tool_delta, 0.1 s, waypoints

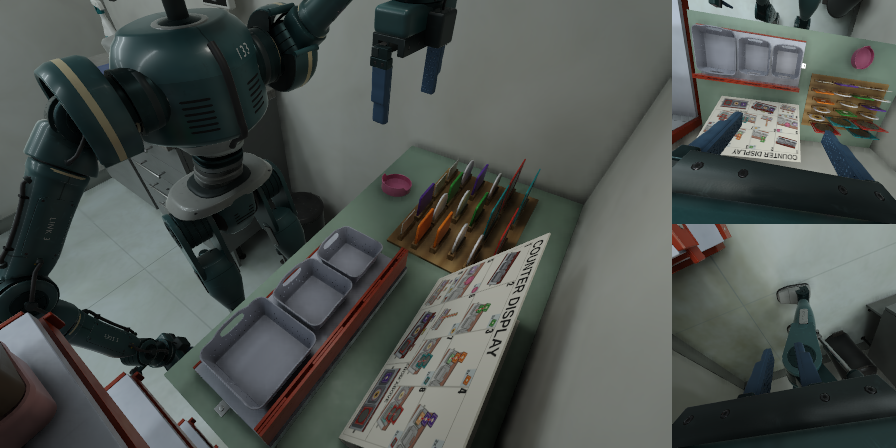R -446 943 404, 23 91 34, -72 -8 69, 30. L 94 212 460, 0 100 0, 68 0 73, 110. Base. Camera 1509, -2 71 70, 100 3 0

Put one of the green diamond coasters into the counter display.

R500500500 L498509509500500500460 B501500499
